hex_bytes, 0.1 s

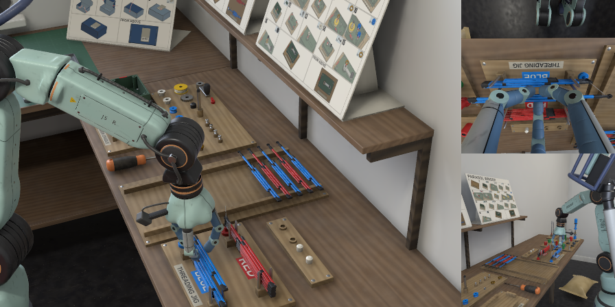R -98 865 1032, 5 100 6, 15 -6 99, 15, tips 0 -14 146, 11 4 145, -18 11 148. Base. Camera 952, -2 53 85, 100 4 0

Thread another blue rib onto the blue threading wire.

7FD8077F2800800800FEF800800800800800800800800800800800800
